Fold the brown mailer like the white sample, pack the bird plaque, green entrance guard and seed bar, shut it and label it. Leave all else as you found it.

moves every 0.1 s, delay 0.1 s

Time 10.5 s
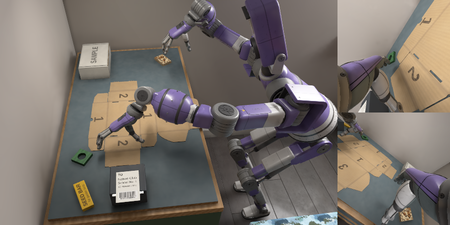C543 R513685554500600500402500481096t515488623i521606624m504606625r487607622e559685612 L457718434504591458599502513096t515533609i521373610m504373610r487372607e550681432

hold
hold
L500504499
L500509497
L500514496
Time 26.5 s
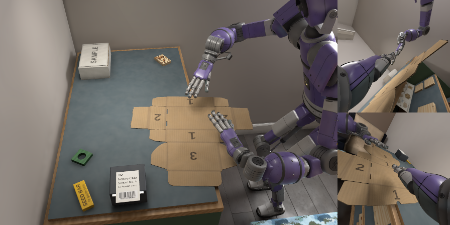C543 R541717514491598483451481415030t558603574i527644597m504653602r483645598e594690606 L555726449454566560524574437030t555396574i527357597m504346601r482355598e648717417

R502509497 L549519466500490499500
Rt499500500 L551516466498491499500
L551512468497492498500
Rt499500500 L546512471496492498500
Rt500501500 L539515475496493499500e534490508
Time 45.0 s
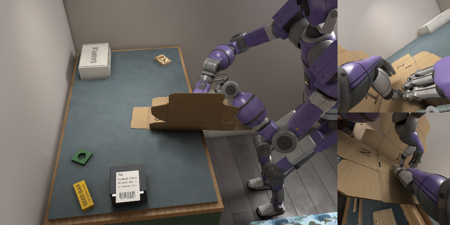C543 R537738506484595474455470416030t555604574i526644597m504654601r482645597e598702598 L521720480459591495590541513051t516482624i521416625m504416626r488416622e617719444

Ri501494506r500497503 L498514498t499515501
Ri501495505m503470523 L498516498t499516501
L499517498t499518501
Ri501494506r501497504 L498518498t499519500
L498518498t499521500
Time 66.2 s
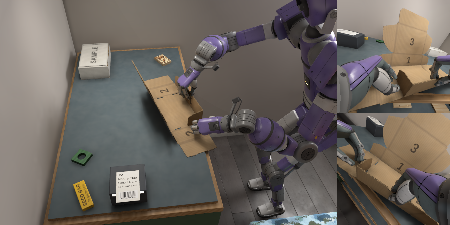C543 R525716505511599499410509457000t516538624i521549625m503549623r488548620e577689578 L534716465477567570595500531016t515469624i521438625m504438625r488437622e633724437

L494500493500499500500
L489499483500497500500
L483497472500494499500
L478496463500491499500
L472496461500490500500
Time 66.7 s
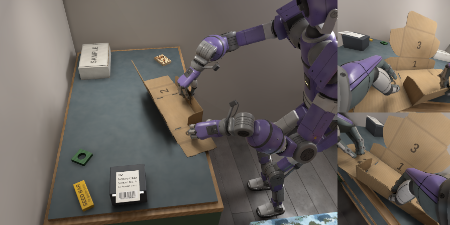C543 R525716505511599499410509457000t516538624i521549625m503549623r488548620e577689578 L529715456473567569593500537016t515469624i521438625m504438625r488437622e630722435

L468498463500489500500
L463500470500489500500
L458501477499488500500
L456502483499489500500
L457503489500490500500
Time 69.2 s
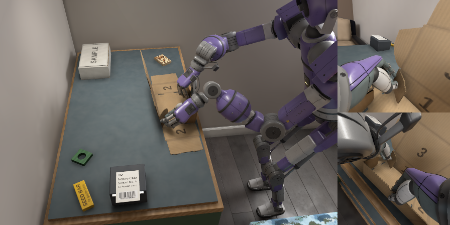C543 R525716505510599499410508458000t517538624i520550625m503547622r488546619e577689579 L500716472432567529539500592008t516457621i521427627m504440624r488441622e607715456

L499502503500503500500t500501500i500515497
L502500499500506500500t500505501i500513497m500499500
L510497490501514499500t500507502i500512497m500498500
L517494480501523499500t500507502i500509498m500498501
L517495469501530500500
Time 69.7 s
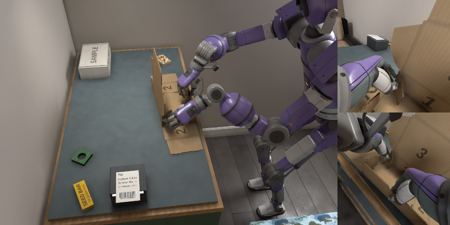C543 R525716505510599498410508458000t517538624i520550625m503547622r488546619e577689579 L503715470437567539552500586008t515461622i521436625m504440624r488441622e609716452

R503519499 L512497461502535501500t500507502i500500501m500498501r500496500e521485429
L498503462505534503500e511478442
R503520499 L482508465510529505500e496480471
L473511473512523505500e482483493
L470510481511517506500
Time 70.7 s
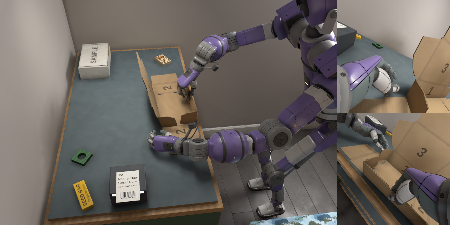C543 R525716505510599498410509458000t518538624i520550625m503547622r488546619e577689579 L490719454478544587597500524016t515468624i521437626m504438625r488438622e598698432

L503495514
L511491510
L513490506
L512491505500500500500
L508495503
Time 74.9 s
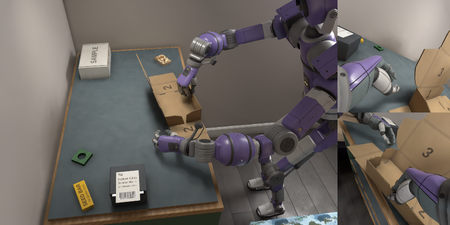C543 R527716509519598504421517441000t519539624i521552626m503547622r488545619e577687581 L496714448479544587597500524016t515468624i521437626m504438625r488438622e603700427

R502501502500496500500
R503500503500495500500
R503500503500495500500
R502500503500496500500
R501500502500498500500
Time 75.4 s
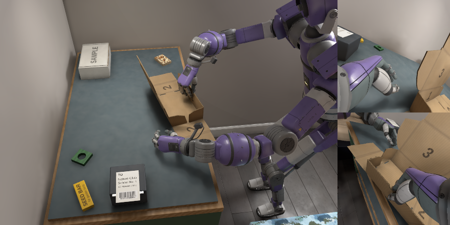C543 R528716510518598506426518436000t519539624i521552626m503547622r488545619e577687582 L496714448479544587597499524016t515468624i521437626m504438625r488438622e603700427

hold
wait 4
R501500500
hold
Rt501539477i498473485m502493496r500499500
hold
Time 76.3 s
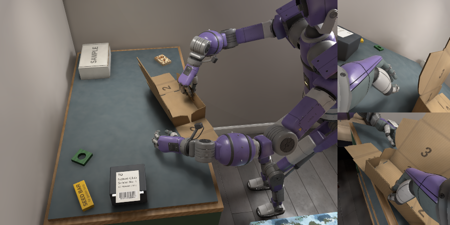C543 R528716511518598506427517434000t519539624i521552626m503547622r488545619e577687583 L496714448479544587597499524016t515468624i521437626m504438625r488438622e603700427

hold
R500502500
R500505500
R500507500i498475486r500499500
R500509500
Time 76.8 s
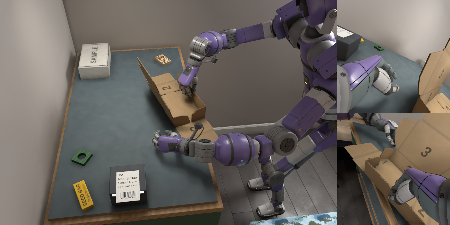C543 R528716511518598506427517434000t519538624i521551626m507548623r488544619e578687583 L497714448479544587597500524016t515468624i521437626m504438625r488438622e603700427

R500512500
R500514500
R501516500t503541476m498494497r501499500
R501517501
hold
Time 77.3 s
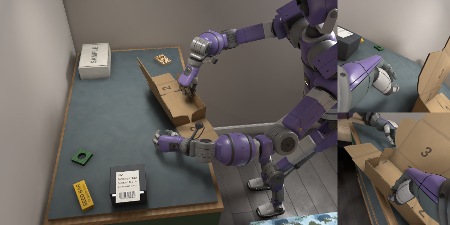C543 R528717511517598505426516434000t519537624i521550625m506547622r488543619e578687583 L497714448479544587597500524016t515468624i521437626m504438625r488438622e603700427

hold
R500516501
R500517501
R501517501
R502517501500500502500
R504517502499500505500
R505517503498499505500
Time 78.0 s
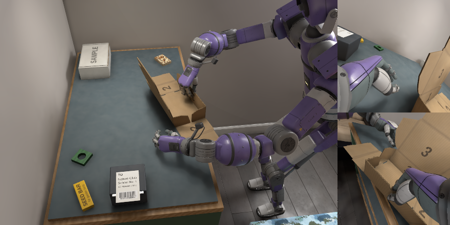C543 R528717511515599504426514434000t519537624i520549625m505545621r489542619e578688584 L497714448479544587597500524016t515468624i521437626m504438625r488438622e603701427

R505518503498499505500
hold
hold
hold
L510501500498499500500t500506500i500495500m500495500r500494500
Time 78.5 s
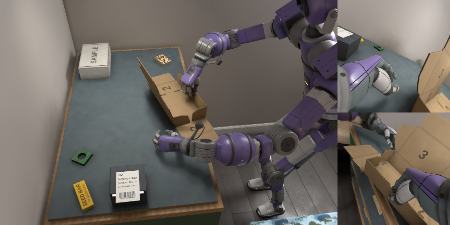C543 R529717511507600500426505433000t520538624i520550625m505546621r489542619e581690587 L497714448479544587597500524016t515468624i521437626m504438625r488438622e603700427

R502518501 L524500500496499499500t500511500i500489500m500489500r500489500
R502518501 L542498500494499498500t500516500i500485500m500485500r500486500
L556497502492499498500m500488500r500488500
L562498506493500498500i500494500
L563498509496502498500m500498500
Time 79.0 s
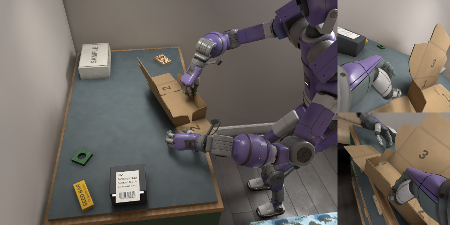C543 R529717511507600500426505433000t520538624i520550625m505546621r489542619e581690587 L514713448477553582596500527045t515483624i521423626m504423625r488423622e621708418

L562499512499505499500
R501519501 L564500514500506499500
L564503512502504500500
L562507509504501501500
L559515505507496501500e573505516
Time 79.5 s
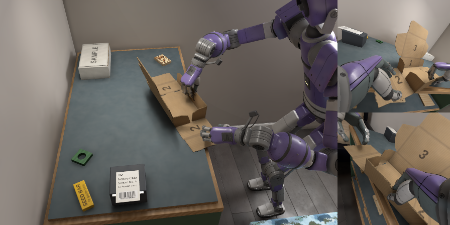C543 R529717511507600500426505433000t520538624i520550625m505546621r489542619e581690587 L549713454482556581598500522050t515486624i521421626m504421625r488420622e652711410

L551523501509493501500
L535538498507494501500
L518549497504496501500
R501519500 L504545498
L498533498
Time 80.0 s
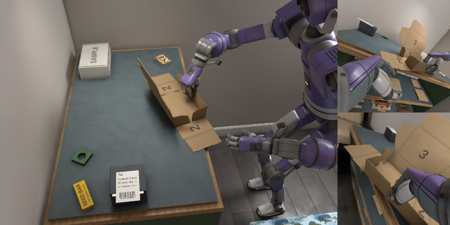C543 R529718511507600500426505433000t521538624i520550625m505546622r489542619e581690587 L573728455473546585595500530050t515486624i521421626m504421625r488420622e683713421

L497518499
hold
hold
hold
hold
hold
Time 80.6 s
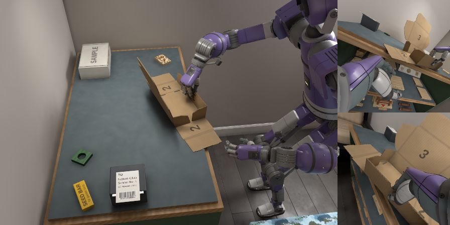C543 R529718511507600500426505433000t521538624i520550625m505546621r489542619e581690587 L573736455473546585595500531050t515486624i521421626m504421625r488420622e683715424

L498500499
hold
hold
R502519501
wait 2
L493501499
L485500497
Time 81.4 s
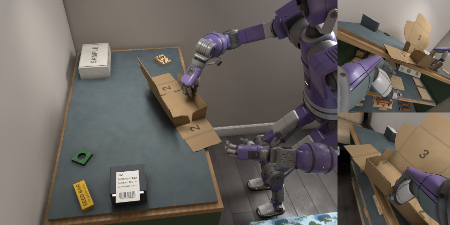C543 R529718511507600500426505433000t521538624i520550625m505546621r489542619e582691588 L572736455473546585595500531050t515486624i521421626m504421625r488420622e683715423

R501518500 L476500494
L471501493501499500500
L475501494
L481500496
R502518501 L489495497499500500500
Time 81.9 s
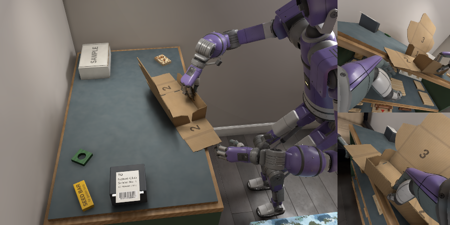C543 R529718511507600500426505433000t521538624i520550625m505546621r489542619e581691587 L561736452472545585595500531050t515486624i521421626m504421625r488420622e672717422

L496489498498501502500
L499482499496502504500
L498477499494502506500
L497478498491504509500
R501519501 L497482498489506512500
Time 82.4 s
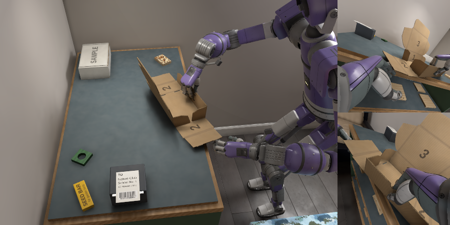C543 R529718511507600500426505433000t521538624i520550625m505546621r489542619e582691587 L559727452471549582596509528050t515486624i521421626m504421625r488420622e670716418

L496486498486507515500
L496489499484508517500
L495491499484508518500
L494491499484508517500i501499499
L493491499484508517500
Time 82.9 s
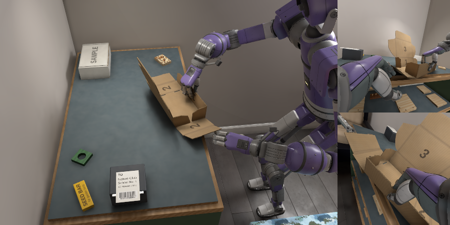C543 R529718511507600500426505433000t521538624i520550625m505546621r489542619e582691587 L557721450465561571590543508050t515486624i521421626m504421625r488420622e668715416

L492492499484508517500
L492493499484508517500
L492492499484508518500
L492492500484508517500i500500501
L492492501483507517500
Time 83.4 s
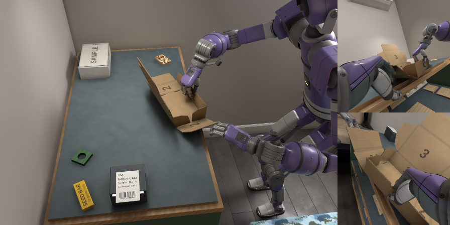C543 R529718511507600500426505433000t522538624i520550625m505546621r489542619e582691587 L554716449453567558571568479050t515486624i521421625m504421625r488420622e664716417

L492492503483505518500
R502518501 L491491505483504518500i500499500
L490491507483503518500
L490491507483502517500
L489490509485502516500
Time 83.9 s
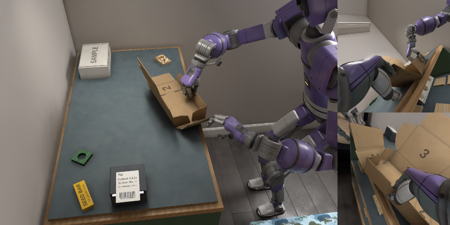C543 R529719511507600500426505433000t522538624i520550625m505546621r489542619e582691587 L549711451435564541544575451050t515486624i521420625m504421625r488420622e659718419

L487490511488501515500i500501500
L486491515495501511500m500499500
R501519500 L484490519501501506500
L483490523504501503500m500498500
L482491524505501502500
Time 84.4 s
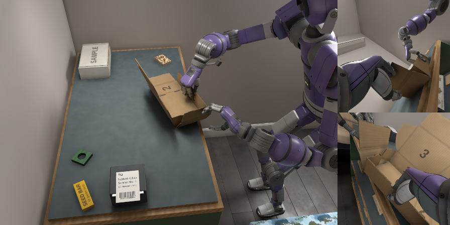C543 R528719511507600500426505433000t522538624i520550625m505546621r489542619e582691587 L542704459423554535527576441049t515486624i521422625m504421625r488420622e652721424

R502518501 L482494524504501500500m500499500
L482497525502502498500i500498500m500501500
L481501526500503497500m500501500
R501519501 L481505524498503496500
L481510520493502494500i500498500
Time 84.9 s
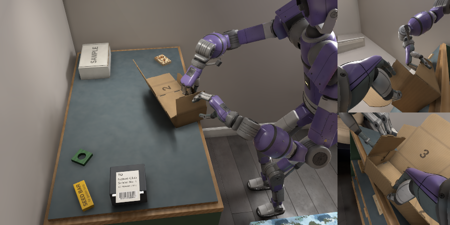C543 R529719511507600500426505433000t522538624i520550625m505546621r489542619e582691587 L533702473426554540526578443049t515486624i521422625m504421625r488420622e641722429

L481515515489502493500i500497500
L483515508489502493500i500497500
L487512503491501494500
L492508500495501496500
hold
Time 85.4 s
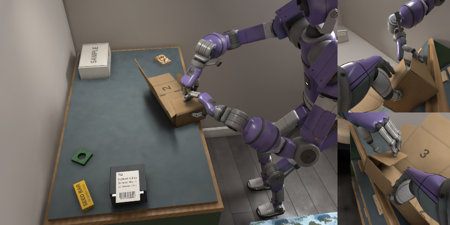C543 R529719511507600500426505433000t522538624i520550625m505546621r489542619e582691587 L526707478433567533531565431052t515486624i521417625m504421625r488420622e629719428

Li501503501
Li501504501
Li501505500
Lt500499500i500501500r500502500
Lt500496500i500502500m500501500r500504500
L494505498497505502500t500499500i500501500m500499500r500501500e494498500
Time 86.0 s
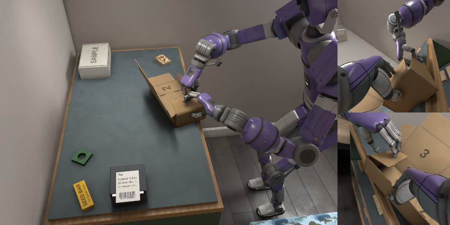C543 R529719511507600500426505433000t522538624i520550625m505546621r489542619e582691587 L526707478434567533531565430052t515486624i521417626m504421625r488420622e629718428

L489505496495512505500t500504500i500499500m500496500r500495500
L483505493493519508500t500507500i500498500m500493500r500491500
L478505489492523511500t500507500
L475504487494521513500t500504500i501501500
R501519501 L474504486497516512500
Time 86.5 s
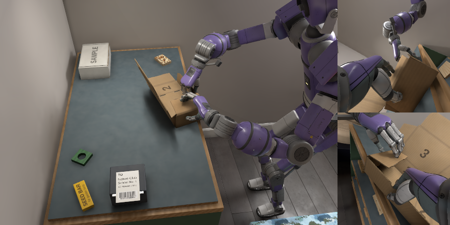C543 R529719511507600500426505433000t522538624i520550625m505546621r489542619e582691587 L521708476436563544504560420063t515491624i520411625m504415625r488415622e618713426

L473504484499510511500i501505500
L472504485501507510500i501507500
L475504490502509507500
L481504496502513505500i500507501
L488503501501513503500i500507501
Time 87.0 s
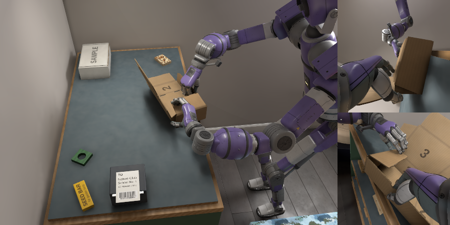C543 R529719511507600500426505433000t522539624i520550625m505546621r489542619e582691587 L508708470436550559474558423065t515493624i521411625m504414625r488414622e601701432

L493504504500510501500i500508501
L497504504499509501500
L500505505497506501500i501505500
L505505506495501501500
L508507506495499502500i502501500
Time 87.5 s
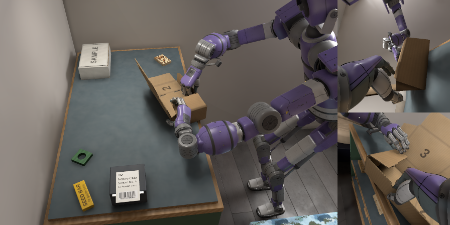C543 R528719511507600500426505433000t522538624i520549625m505546621r489542619e582691587 L507708471446546571457557430062t515493624i520417626m504414625r488414622e586683437

L510507507493499503500
L510509507489499504500i503501500
L510511507484501505500t502496500i504500500
L508513506481503506500t503495501i505502500r500501500
L504515505482501503500t502488501i505505501m500502500r500506500
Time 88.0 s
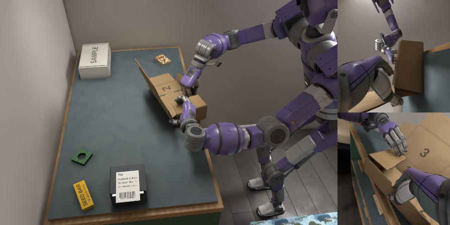C543 R529719511507600500426505433000t522538624i520549625m505546621r489542619e582691587 L511708473441552562454542422070t513499624i516415625m504414625r488414622e596696432

R501518500 L502517501488495498500t501480500i506509500m501505499
L501519498493489494500t501471498i506515500m501507499
L500519497497483491500t502465496i507521499m501510499
L501519498498483490500t502474497i507521500m502507499
R501519500 L502518501496487490500t501487498m501505500r500504500
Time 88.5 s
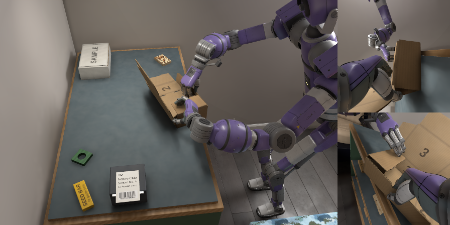C543 R529719511506600500426505433000t522538624i520549625m505546622r489543619e582691587 L512709471436561547468534412056t515484624i514408624m503419624r488419622e602700428

L505518505493494491500t501495499i506523500m501505500r500505500
L509519509490501491500t502500500i506521501m501504500r500506500e503498493
L511520511488504492500t502502500i507518501m502502500
L512521510489506493500t501502501i509514501
L510523509491505494500t500502501r500501500
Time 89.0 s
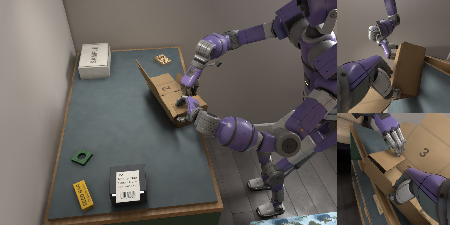C543 R529720511507600500426505433000t522538624i520549625m505546621r489543619e582691587 L515709472440570538481533408049t515481624i512412624m502423624r488426622e605701425

R500519500 L507524507492504495500t500502500m502499501
L505524505t500502500i509512501
Lt500502500
Lt500506500i509503501m502492501r500487500
hold
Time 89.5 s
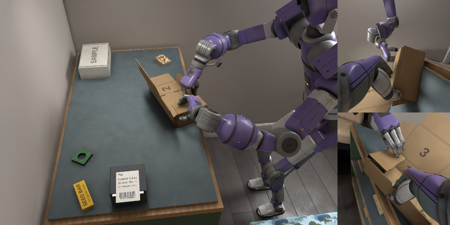C543 R529720511507600500426505433000t522538624i520549625m505546621r489543619e582691587 L517709473443573538479532407053t515485624i512412624m502422625r488427622e605701425

L503523505493502497500t500493499i509516501m502503500r500504500
L504522507493499496500t501486499i509520501m503506500
L504522507492496494500t501487499i509521501
L505523507492492493500t500494500i508518501
L506524509491488492500t499500500i508515501m502502500
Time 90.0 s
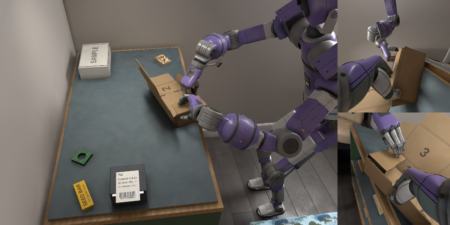C543 R529720511506600500426505433000t522538624i520549625m505546621r489543619e582691587 L518709474442574535484531406049t515481624i512412624m502422625r488427622e606702424

R500519500 L505524510491487491500t500501500
L505524510492486491500t501500500i508514500m502502500r500501500
L504525510492486491500t500498499i508514500m502502500
R500520500 L504525510492486490500t500496499i508515500m502502500r500502500
L503526508492488490500t500495500i508515501m502502500
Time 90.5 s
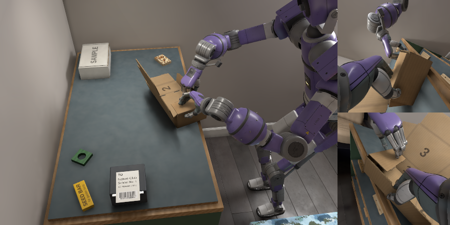C543 R529720511506600500426505433000t522538624i520549625m505546621r489543619e582691587 L521708476442580517512529405044t516479624i513416624m502424625r488428622e611704422

L502527506493494492500t500496500m502502500
Lt500499500i508513501r500502500
hold
L496503500500500499500
Lm501501500
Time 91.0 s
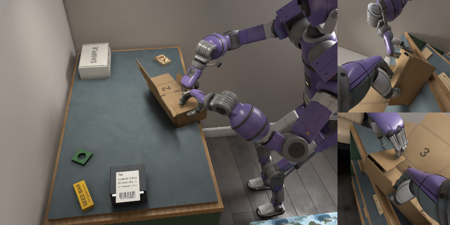C543 R529720511506600500426505433000t522538624i520549625m505546621r489543619e582691587 L522707476443582510524528407041t515478624i513417624m503426625r488431622e612705422

hold
R501516501 Li502511499m500501500
Lr500501500
hold
R500517501
